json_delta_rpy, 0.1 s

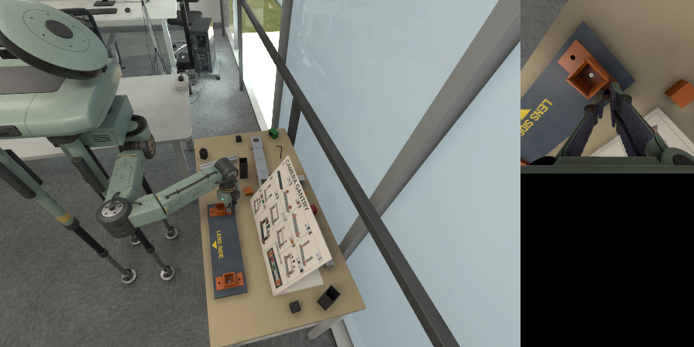R 575 -209 39, 0 0 -100, 65 76 0, 9. Base. Camera 587 -794 939, 12 64 -76, 99 -14 4

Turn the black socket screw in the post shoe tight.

{"arm": {"position": {"x": -0.1, "y": -0.3, "z": -0.1}, "rotation": {"roll": 0.0, "pitch": 0.0, "yaw": 1.0}, "grip": 0.20}}
